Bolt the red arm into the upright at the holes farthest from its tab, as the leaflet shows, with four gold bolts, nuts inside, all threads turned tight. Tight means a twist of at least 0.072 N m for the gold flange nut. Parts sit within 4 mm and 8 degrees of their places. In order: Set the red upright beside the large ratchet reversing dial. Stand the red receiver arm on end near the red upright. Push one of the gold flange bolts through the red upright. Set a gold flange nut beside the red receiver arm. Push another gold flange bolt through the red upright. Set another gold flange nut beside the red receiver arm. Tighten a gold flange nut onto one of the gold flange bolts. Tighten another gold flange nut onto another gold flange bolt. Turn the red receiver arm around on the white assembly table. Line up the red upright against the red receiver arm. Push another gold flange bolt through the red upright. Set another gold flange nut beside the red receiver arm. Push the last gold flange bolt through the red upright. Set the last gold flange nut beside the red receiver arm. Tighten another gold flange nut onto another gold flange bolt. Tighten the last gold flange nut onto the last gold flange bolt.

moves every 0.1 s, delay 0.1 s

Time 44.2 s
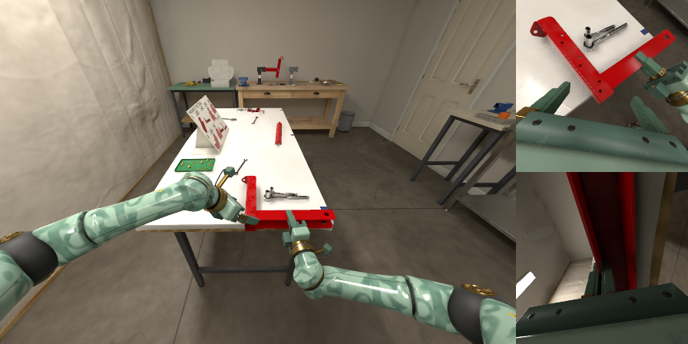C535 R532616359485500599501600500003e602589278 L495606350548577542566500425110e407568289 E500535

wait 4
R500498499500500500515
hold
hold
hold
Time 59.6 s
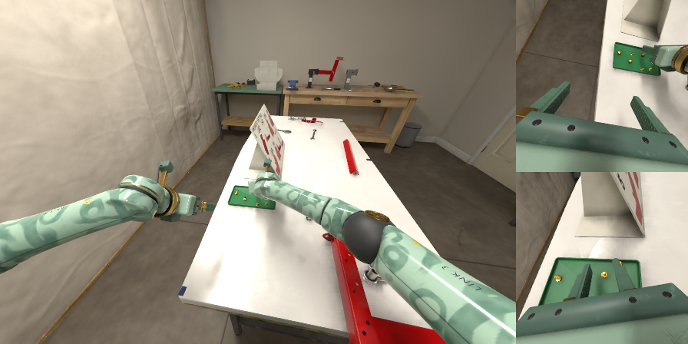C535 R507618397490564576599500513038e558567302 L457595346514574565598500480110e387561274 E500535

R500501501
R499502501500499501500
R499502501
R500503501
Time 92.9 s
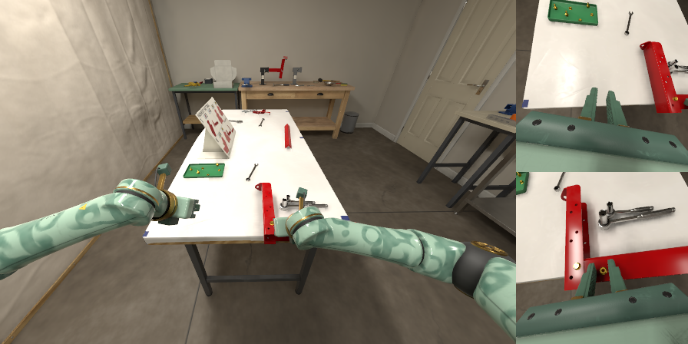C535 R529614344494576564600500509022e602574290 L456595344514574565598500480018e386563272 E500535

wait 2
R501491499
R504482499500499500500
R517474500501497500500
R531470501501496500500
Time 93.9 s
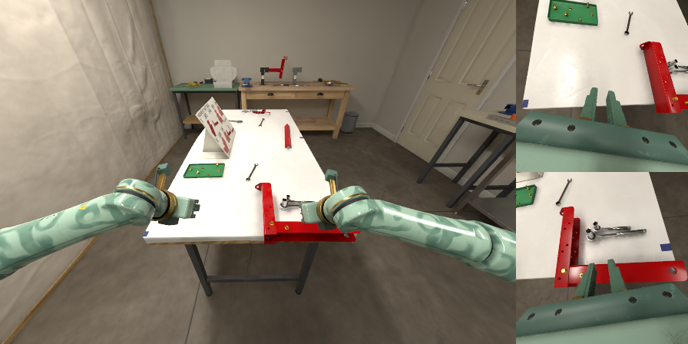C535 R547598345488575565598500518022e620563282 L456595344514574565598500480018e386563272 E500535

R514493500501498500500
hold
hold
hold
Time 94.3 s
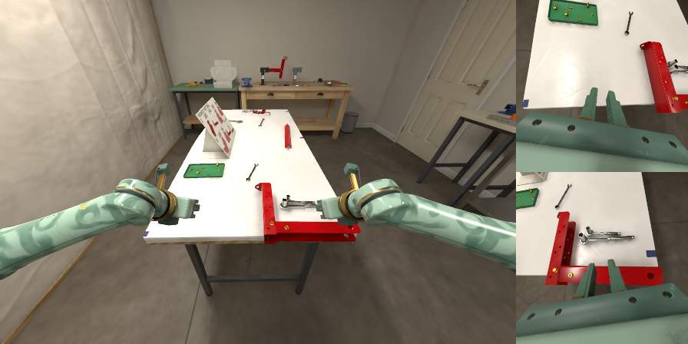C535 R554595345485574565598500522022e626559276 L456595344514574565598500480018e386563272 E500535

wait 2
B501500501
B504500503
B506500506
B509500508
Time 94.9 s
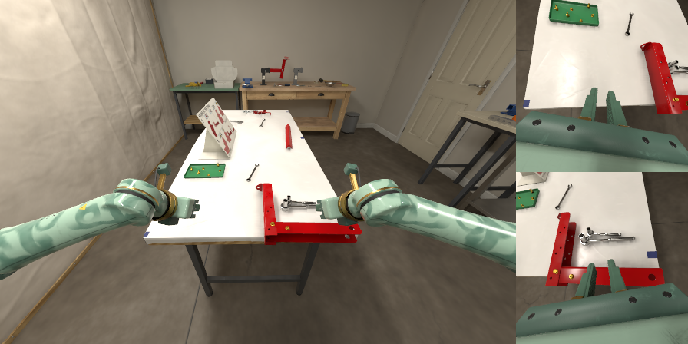C535 R554595345486574565598500522022e626559276 L456595344514574566598500480018e387563273 E500535

B511500510
B513499512
B516499514
B518500517
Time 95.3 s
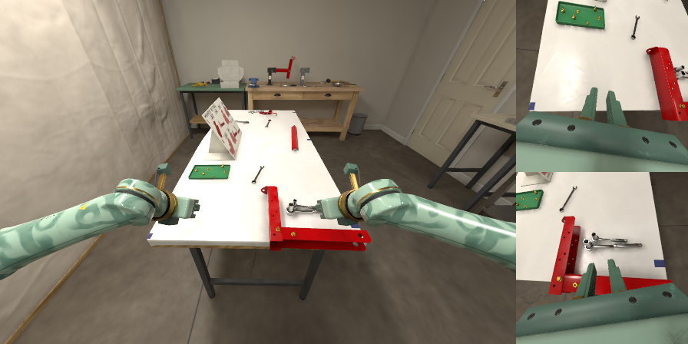C535 R554595345486574565598500522022e627559275 L456595344514574566598500480018e387563272 E500535

B520500518
B521500519
B522500521
B524499522
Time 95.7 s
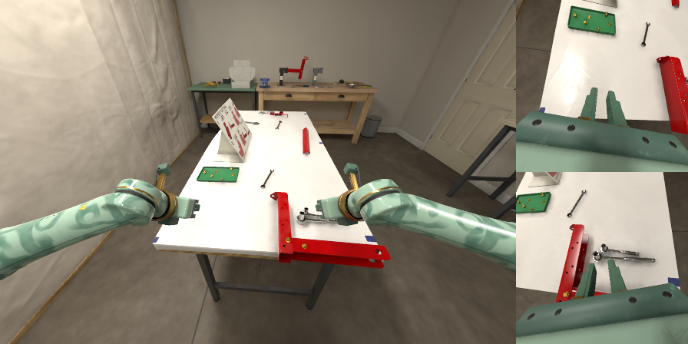C535 R554595345486574565598500522022e627559274 L456595344514574565598500480018e387563272 E500535

R500499500 B525499523
B526500523
B527500524
B527500524
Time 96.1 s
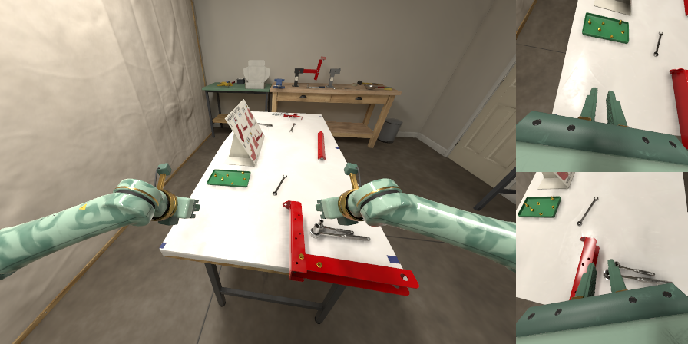C535 R554595345486574565598500522022e627559274 L456595344514574565598500480018e387563272 E500535

B526500524
B526500524
B526499524
B525499523
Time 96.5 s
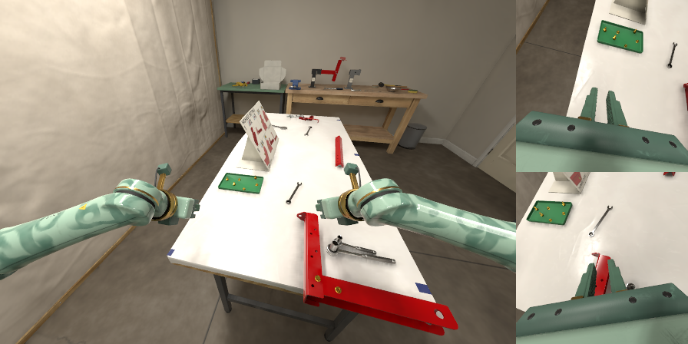C535 R554595345486574565598500522022e627559274 L456595344514574565598500480018e387563272 E500535

B524500522
B523500521
B522500520
B520500518
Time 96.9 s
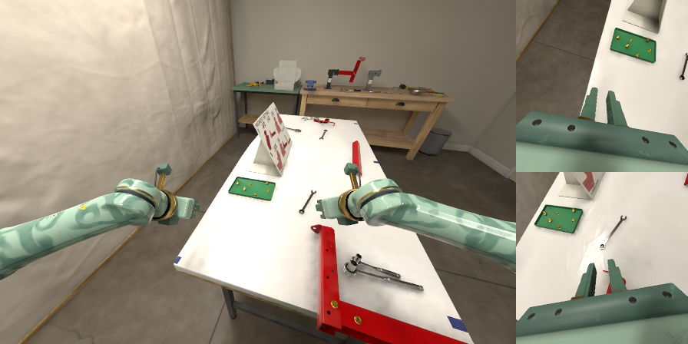C535 R554595345486574565598500522022e627559274 L456595344514574565598500480018e387563272 E500535

B518499516
B516499514
B514500513
B511500511
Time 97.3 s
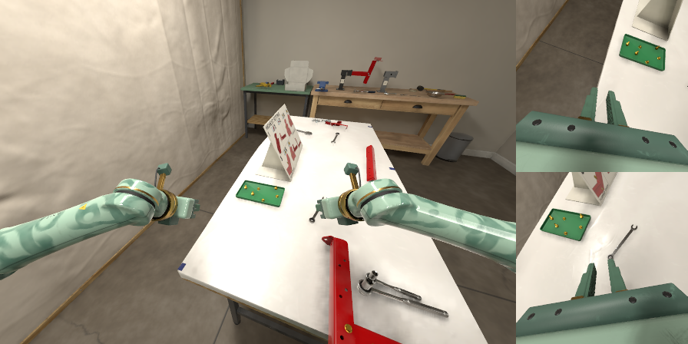C535 R554595345486574565598500522022e627559275 L456595344514574565598500480018e387563272 E500535

B509500508
B507500506
hold
B501500501
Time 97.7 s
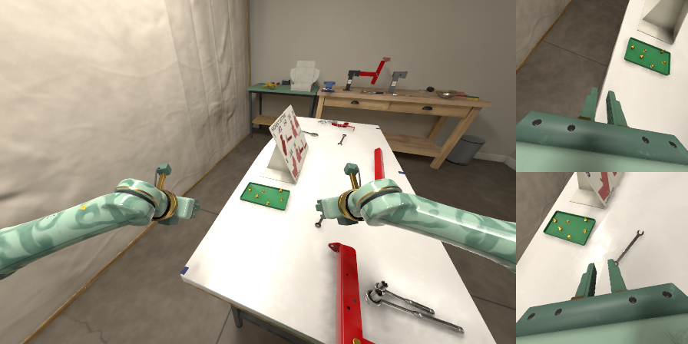C535 R554595345486574565598500522022e626559276 L456595344514574565598500480018e387563272 E500535

hold
hold
R499500501500500500516
R493503506
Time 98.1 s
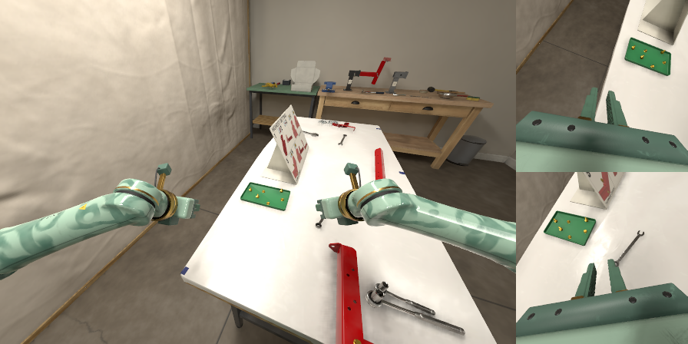C535 R554595345486574565598500522028e626559276 L456595344514574565598500480018e386563272 E500535

R485507513501500500500
R474512524502500500500
R466516532503501501500
R461518535504501501500
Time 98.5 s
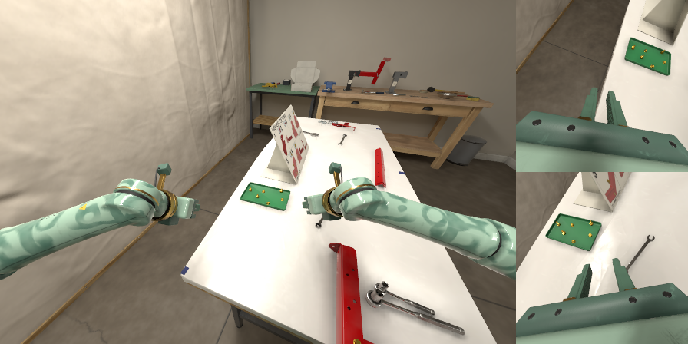C535 R546599353486573567598500522038e620563282 L456595344514574565598500480018e386563272 E500535

R460518536504500501500
R460518536504500501500
R461518536504500500500
R460518537504501500500
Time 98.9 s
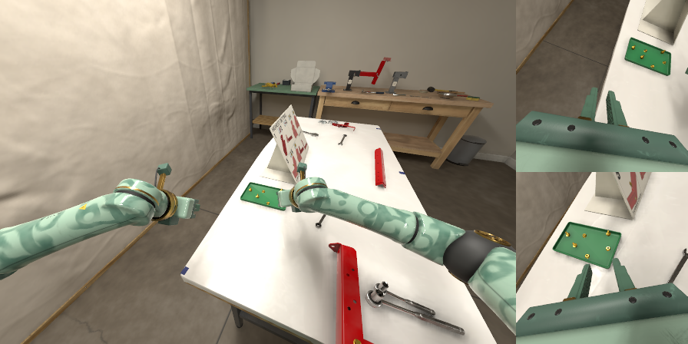C535 R528608369485570570598500521038e601570293 L456595344513574565598500480018e386563272 E500535

R460517537504501501500
R461517536504500501500
R463516534504500501500
R472511525503500501500
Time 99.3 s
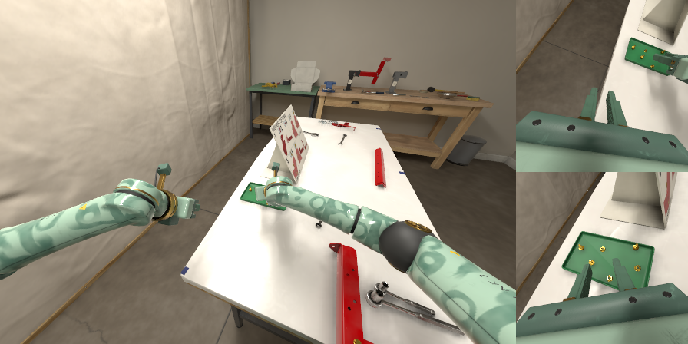C535 R511616386486567573598500519038e577572300 L456595344513574565598500480018e387563272 E500535

R481507516503500501500
R491502508
R498500502501500500500
R500499500
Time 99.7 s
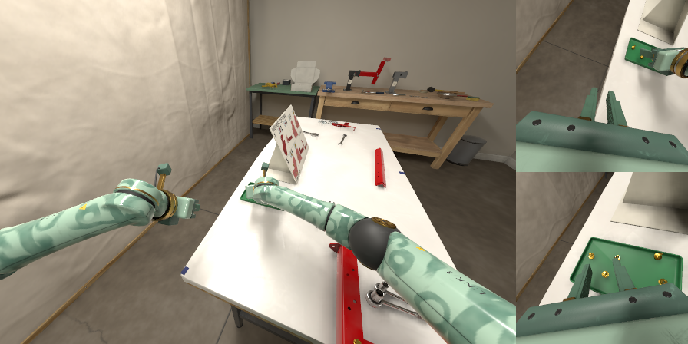C535 R504619392485564575598500519038e562571301 L456595344514574565598500480018e387563272 E500535

hold
hold
R500499500
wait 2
R500500500500500500481
R500501500
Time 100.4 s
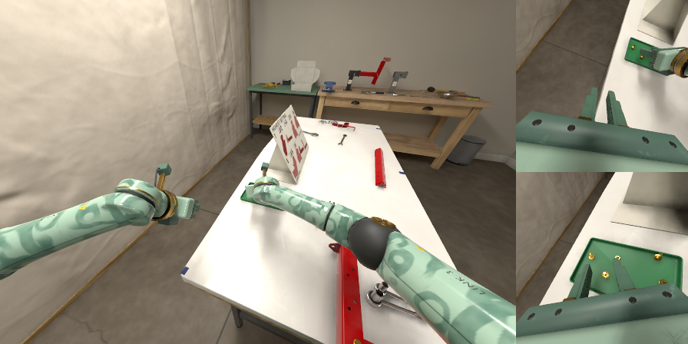C535 R503619392485564575598500519038e562571301 L456595344514574565598500480018e387563272 E500535

R501502501
R501504501
R500506501
R500508500
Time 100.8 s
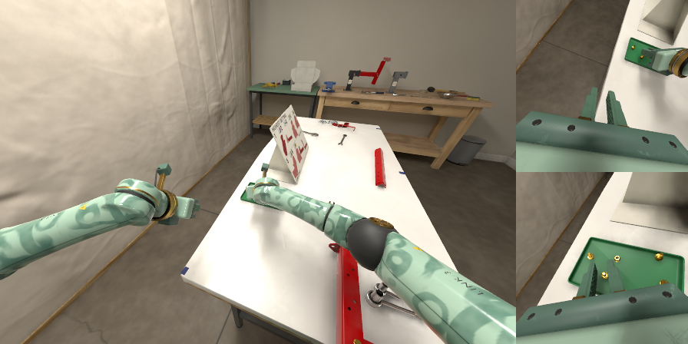C535 R503621393485564575598500519019e561571300 L456595344514574565598500480018e386563272 E500535

R501509499
R501508499
hold
hold
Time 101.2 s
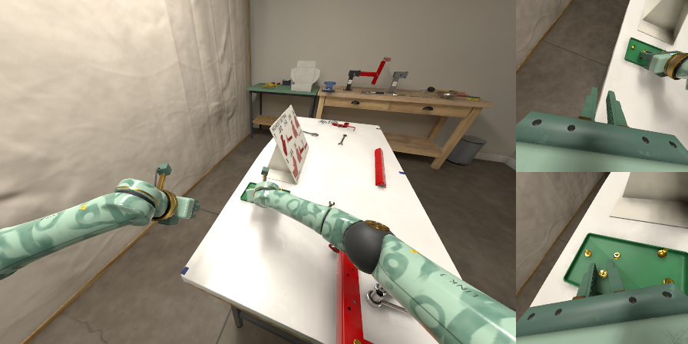C535 R504625393485564575598500519019e559572300 L456595344514574565598500480018e386563272 E500535

hold
R500500500
hold
hold
R500499499500500500481
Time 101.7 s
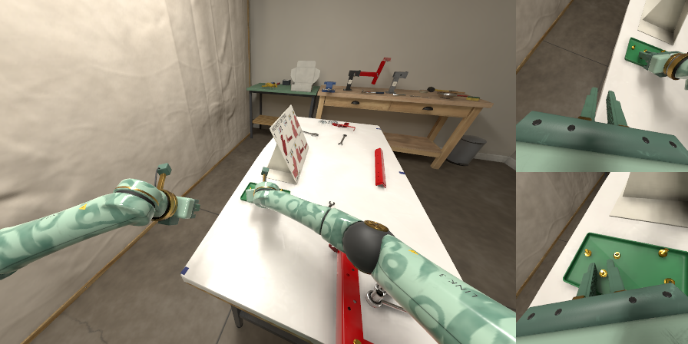C535 R504625393485564575598500519019e559572300 L456595344514574565598500480018e387563272 E500535

hold
hold
hold
hold
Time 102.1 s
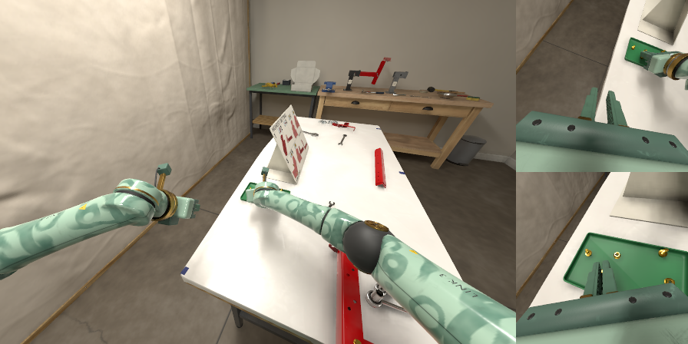C535 R504625393485564575598500519005e559572300 L456595344514574565598500480018e387563272 E500535

hold
R500491500
R501483499499500501500
R504475493494501507500
R507470485488503514500 L502499499501501500500
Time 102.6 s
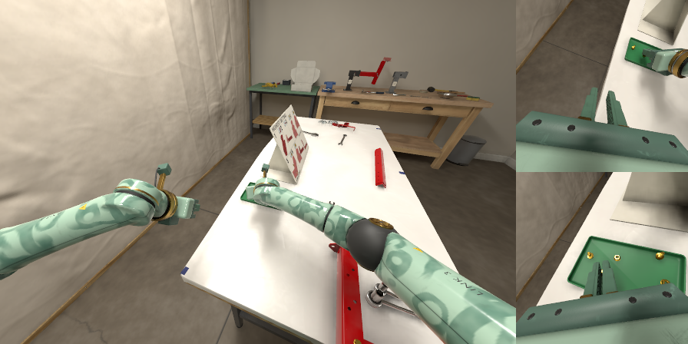C535 R504620392484566574598502519005e561571300 L456595344514574565598500480018e387563272 E500535

R512473475480504524500 L513497500504505498500
R515478466473506532500 L527495501507511495504
R516478462470506536500 L545492501512518491500
R516476461469506537500 L559489501517524488500
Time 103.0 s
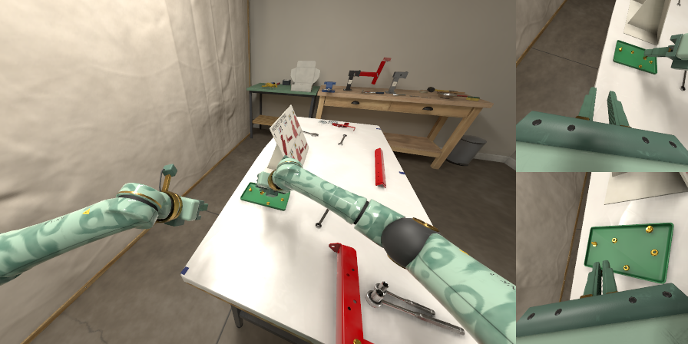C535 R510608380461576553590543503005e578570300 L465594345526568569595496468022e387565273 E500535

R516475461468506537500e542504484 L564487500519527486500
R517474462468507538500 L565486499520528486500
R517473464469507538500 L565487498520528486500
R517473466470506536500 L562487497519526486500
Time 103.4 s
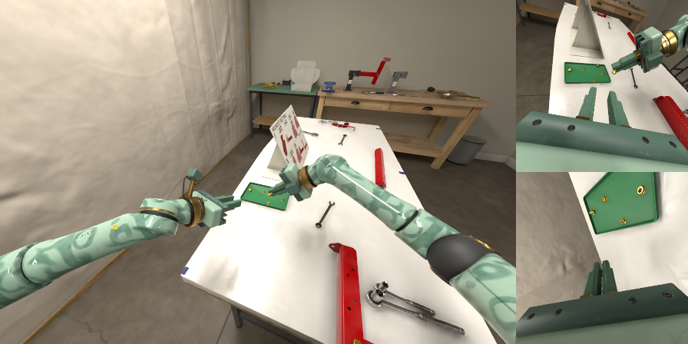C535 R517597364426562525553577465005e597573293 L493589345564540565573494432022e393573275 E500535

R514478474477504528500 L547489497515520489500
R510485482485502519500 L530492497510514493500
R504492490491501510500 L515496498505508496500
R501497497 L504498499
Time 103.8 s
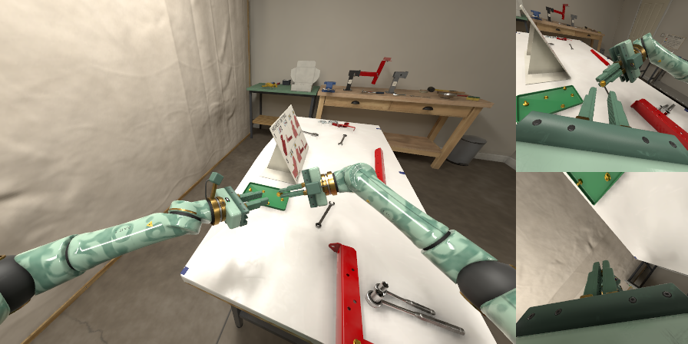C535 R523589354409538514523576439005e607578284 L511585345584518551552500414022e401574281 E500535

R500499500500500501500
hold
hold
hold
hold
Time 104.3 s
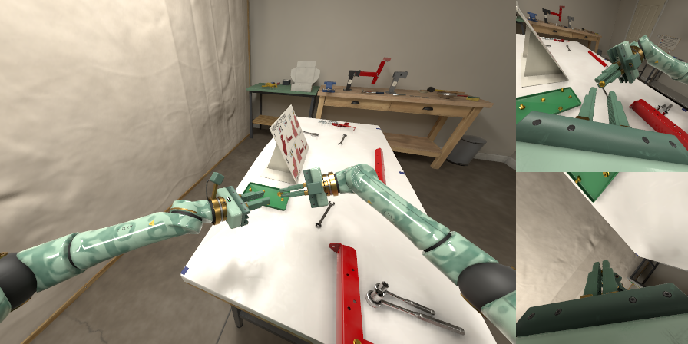C535 R523589354408537514521576438005e607579284 L511584344585518550551500414022e401573282 E500535

L504501502500500500485
L509502504
L515503507
L518504509
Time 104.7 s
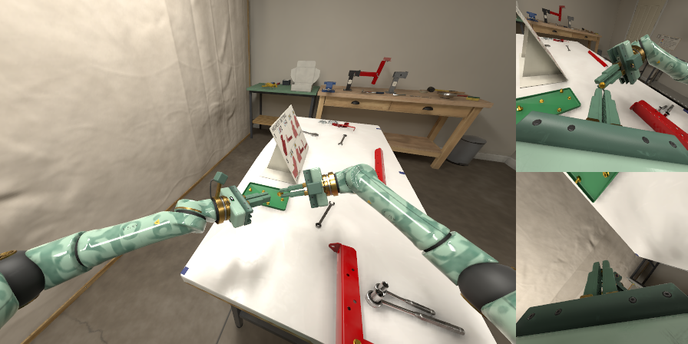C535 R523589354408537514521576438005e607579284 L514585346585518550551500414003e403574283 E500535

L515503509
L510502506501500500500
L505501502
hold
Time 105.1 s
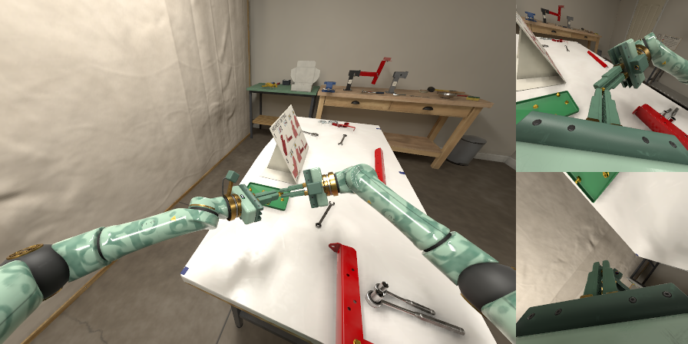C535 R523589354408537514521576438005e607579284 L520587349585517550550500414003e410575287 E500535

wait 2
L500499500
L501500501
L502500501
L502500501
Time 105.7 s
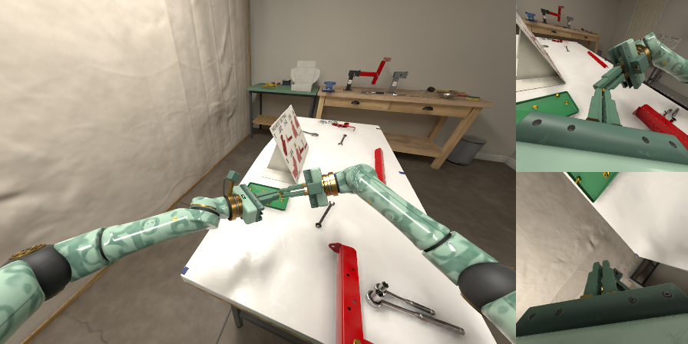C535 R523589354408537514521576438005e607579284 L520587350585517550551500414003e411576287 E500535

L502500501
L502499500
L500499499
hold
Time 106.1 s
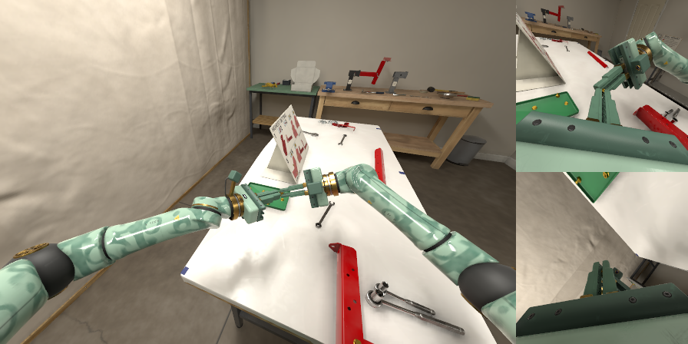C535 R523589354408537514521576438005e607579284 L521587350585517550551500414003e411576288 E500535

hold
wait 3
L500499499500500500518
hold
L499499499
